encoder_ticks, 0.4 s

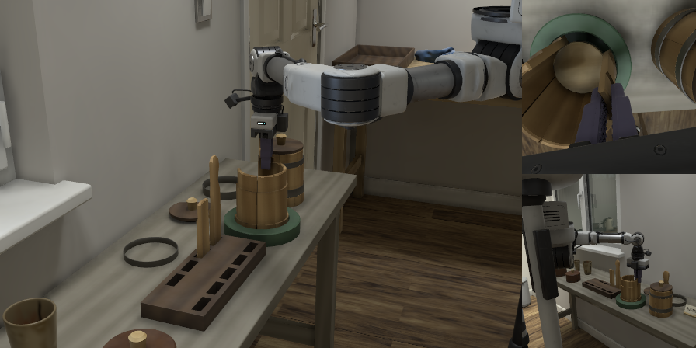R joints -58 89 92 111 -89 -88 117, 705 19 143, 0 -1 -100, 16 -99 1, 8. Torso joints 643. Base. Camera 229 1261 613, 34 -87 -35, -93 -37 0
1386,3063,3095,3315,1040,1048,3383,8,643,0,0,2048

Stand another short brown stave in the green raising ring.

1387,3054,3106,3313,1053,1054,3383,26,643,0,0,2048
